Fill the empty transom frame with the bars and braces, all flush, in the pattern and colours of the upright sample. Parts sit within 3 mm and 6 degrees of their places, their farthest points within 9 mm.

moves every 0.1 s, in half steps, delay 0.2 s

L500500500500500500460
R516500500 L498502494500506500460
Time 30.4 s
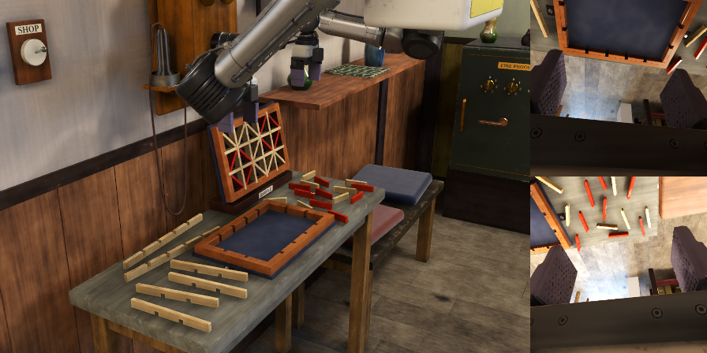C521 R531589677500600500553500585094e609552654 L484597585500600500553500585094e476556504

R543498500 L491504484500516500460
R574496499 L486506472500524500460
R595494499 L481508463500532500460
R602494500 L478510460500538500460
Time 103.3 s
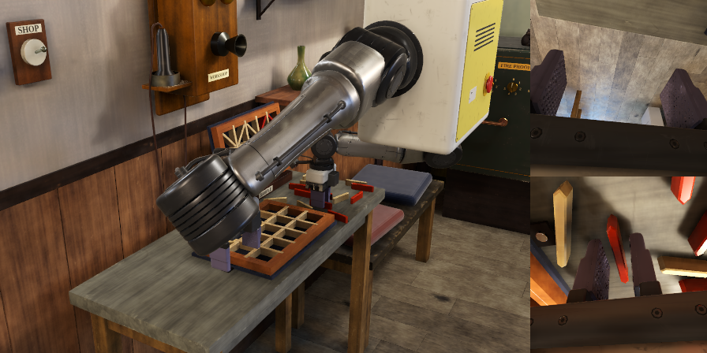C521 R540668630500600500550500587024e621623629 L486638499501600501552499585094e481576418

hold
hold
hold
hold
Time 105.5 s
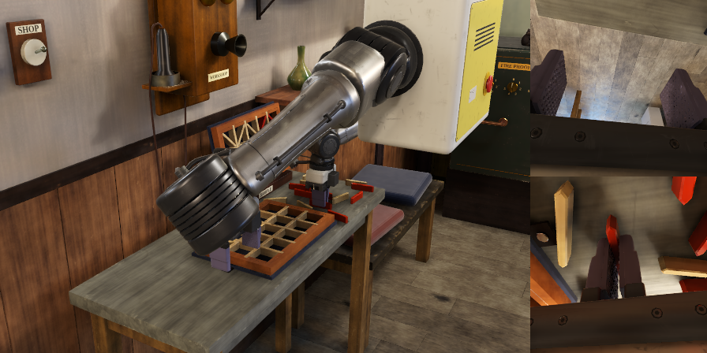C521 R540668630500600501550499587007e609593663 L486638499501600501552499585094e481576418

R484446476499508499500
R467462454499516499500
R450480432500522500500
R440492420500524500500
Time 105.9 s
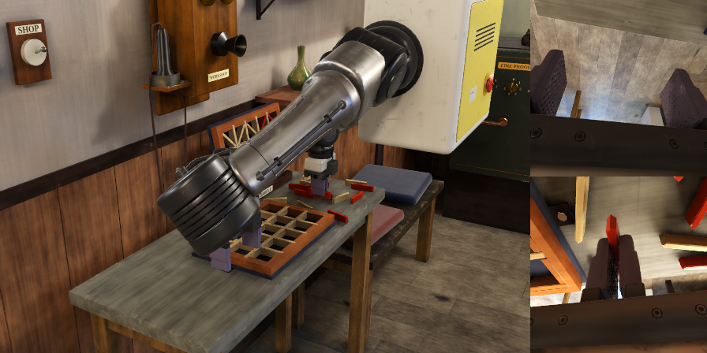C521 R538658627500600500553500585007e607588666 L486638499501600501552499585094e481576418

R438498416500526500500e421548463
R440500417499526501500e420544458
R440500417500526503500
R441500419500524500500
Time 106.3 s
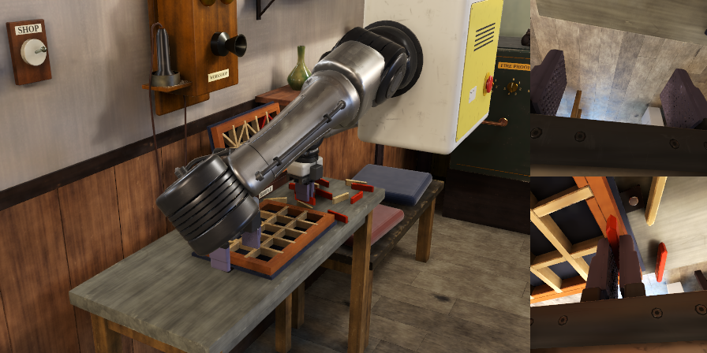C521 R525656611500600500568500574007e592597660 L486638499501600500552499585094e481576418

R441500416500524500500
R440500417500526500500
R440500417500526500500
R440500417500526500500e429522429
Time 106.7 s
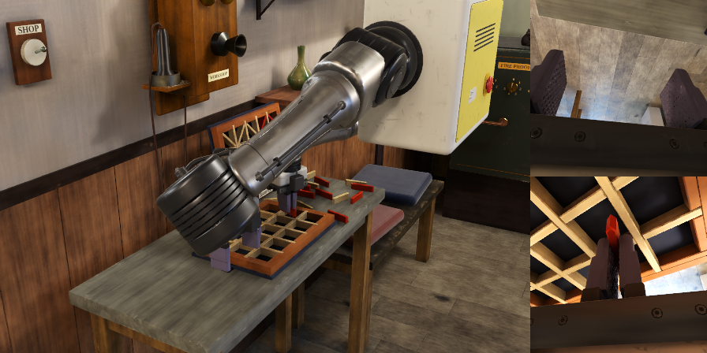C521 R513656593500600500580500560007e576606648 L486638499501600500552499585094e481576418

R441500416500526500500e431518428
R440500417499524501500e435516424
R440502417500524503500e441514419
R442502420501524501500e445508417
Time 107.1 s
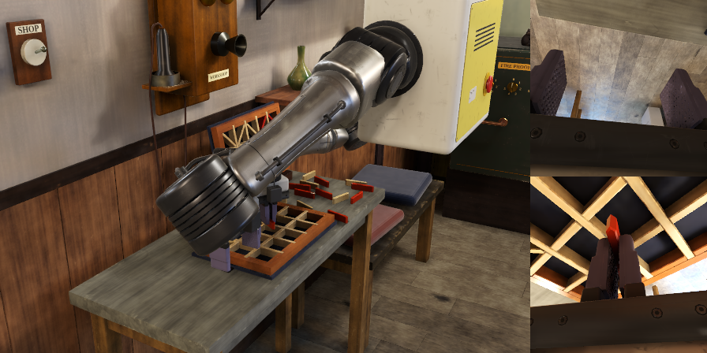C521 R500656575501600500590499543007e561611633 L486638499501600500552499585094e481576418

R450508429500522500500e455506425
R459512445500518500500
R476516467499512501500
R490514485499506501500
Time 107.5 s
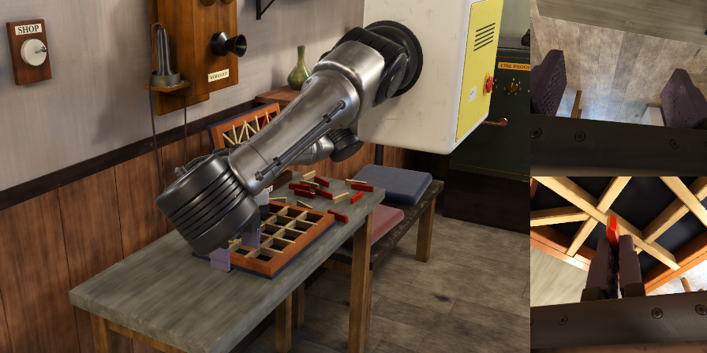C521 R488657559501600500596499527007e549613616 L485638499501600500552499585094e481576418

R497510497
hold
hold
hold
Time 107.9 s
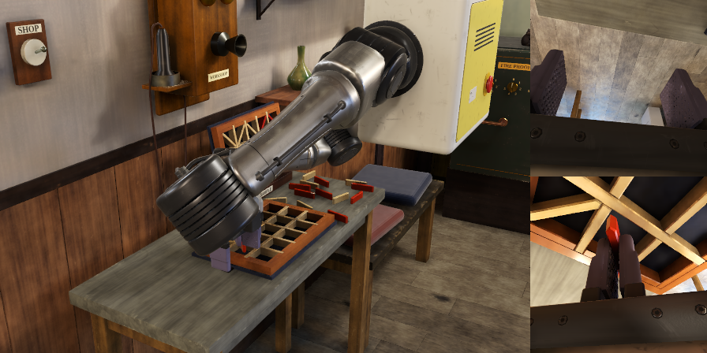C521 R486660556500600500597500523007e547614610 L486638499501600501552499585094e481576418

R503504500
R503508500
R503510500
R500510500
R500518500501500501500
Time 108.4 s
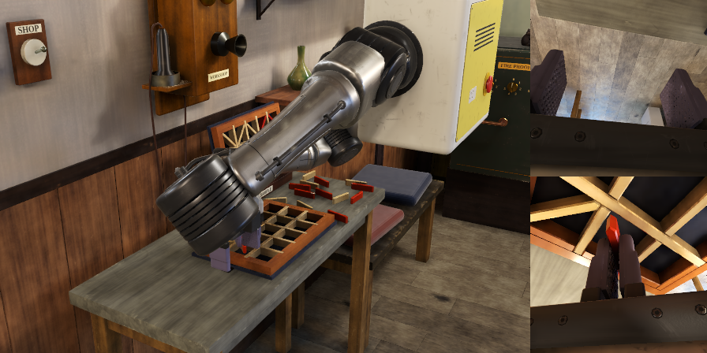C521 R486660556500600500597500523007e548615610 L486638499501600501552499585094e481576418

R500526500
R503528500
R504524502
R503514500
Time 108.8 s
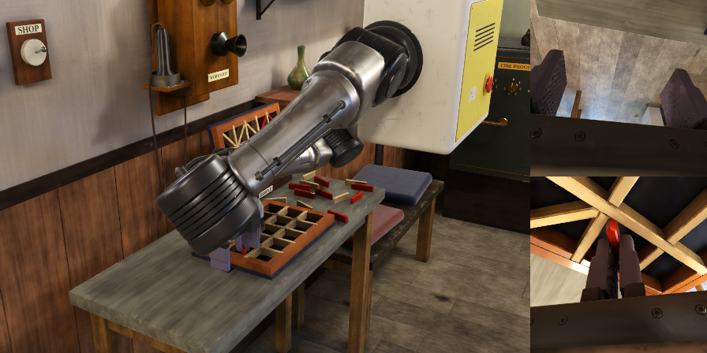C521 R486664556499600500597501523007e548615609 L486638499501600501552499585094e481576418

R500504500
R500502500
hold
hold
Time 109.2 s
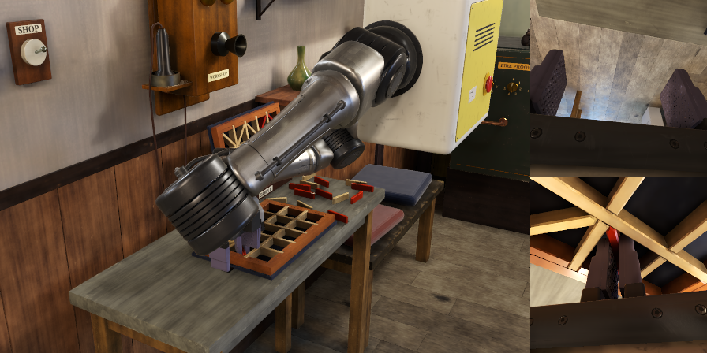C521 R486666556499600500597501524007e549616609 L486638499501600501552499585094e481576418

R500502500501502499510
R500502500501502499504
R500502500500500500500
hold
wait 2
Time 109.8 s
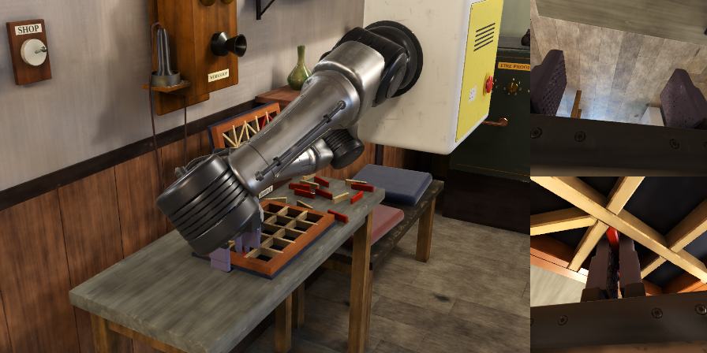C521 R486666556500600500597500523007e549616609 L486638499501600501552499585094e481576418

hold
hold
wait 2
R500474500
R503452503e492486518
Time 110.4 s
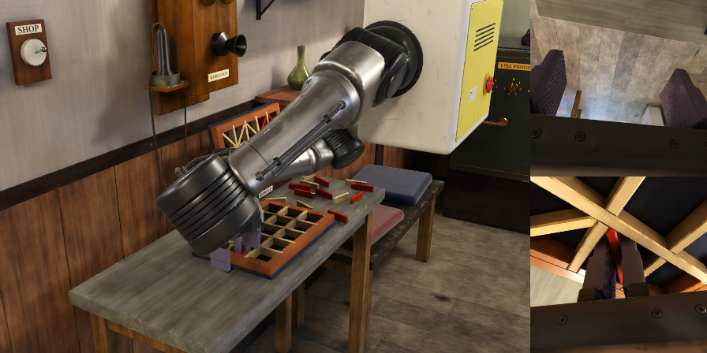C521 R486666556500600500597500523011e549616609 L486638499501600501552499585094e481576418

R514458531500494500500
R528478561500486500500
R543494585501480499500
R548498596501478499500
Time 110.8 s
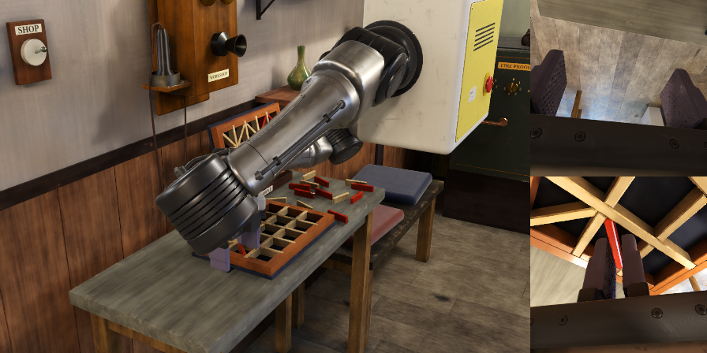C521 R488659560500600500597500526011e549614613 L485638498501600501552499585094e481576418

R548500599500476500500e556482590
R548500599500476500500e559476587
R549500601500478500500e563474580
R549500598499478499500e566472575
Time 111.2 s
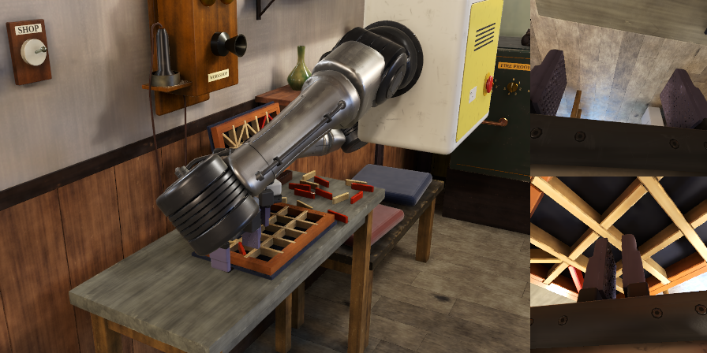C521 R498658580499600500591500542011e559612630 L486638499501600501552499585094e481576418

R549502598499476499500e565468570
R548502599501476499500e567464566
R546500601501478499500e569460559
R548500599500478500500e569458554
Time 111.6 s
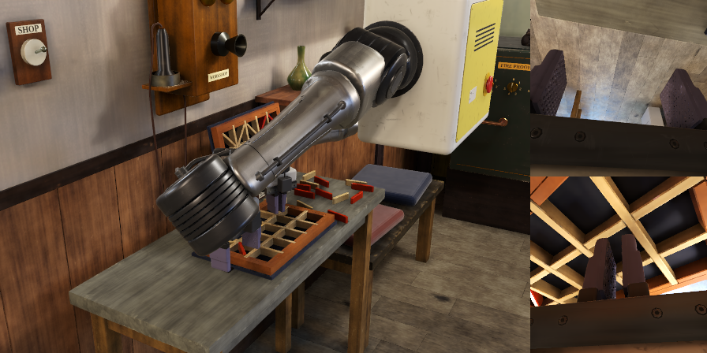C521 R509658601500600500582500557011e573606647 L486638499501600501552499585094e481576418

R548500599500478500500
R549500598500476500500
R547500598500476500500
R548502596500478500500
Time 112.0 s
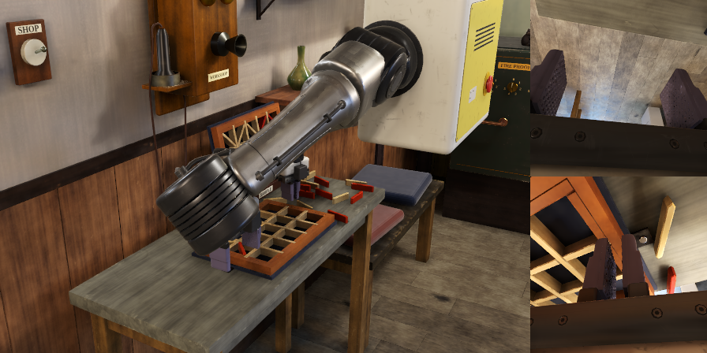C521 R519658622500600500572500570011e588597659 L486638499501600501552499585094e481576418

R546504591500480500500
R540508582501480499500
R529514560501484499500
R516516536500490500500
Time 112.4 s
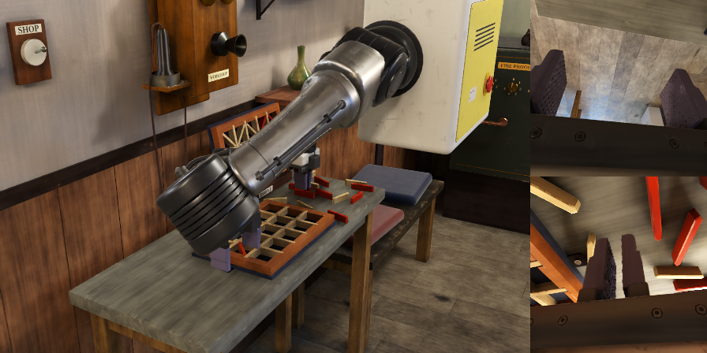C521 R529658643500600500559500581011e602588665 L486638499501600501552499585094e481576418

R509512516
hold
hold
hold
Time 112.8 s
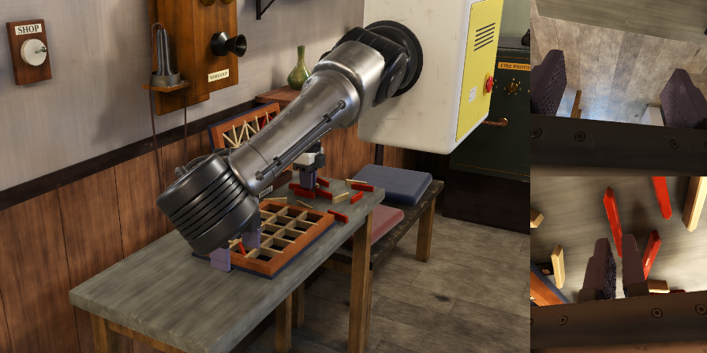C521 R532661650500600500554500584011e607586667 L486638499501600501552499585094e481576418

R496504501500500500513
R493508504
R491510505500498500500
R493510504
R493510504e487500501
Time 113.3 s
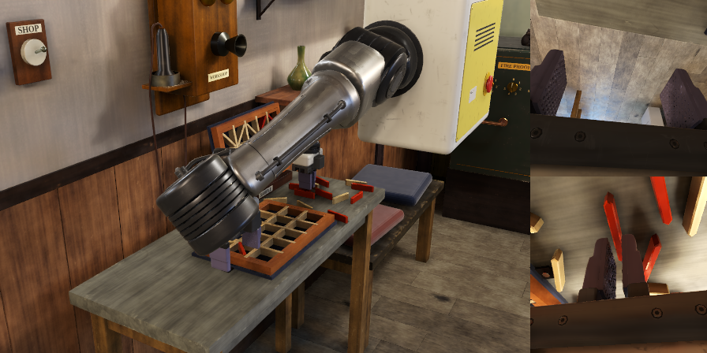C521 R531662650500600500554500584015e606586666 L486638499501600501552499585094e481576418

R493512504
R494518502
R499524501
R501518499
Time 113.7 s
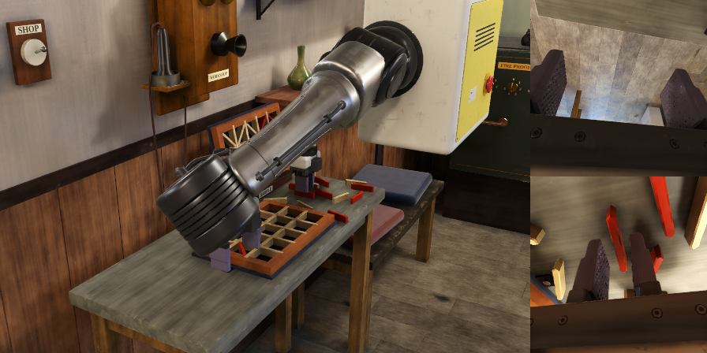C521 R530665651500600500553500585024e604587666 L486638499501600501552499585094e481576418

hold
hold
hold
R500500500500500500476
hold
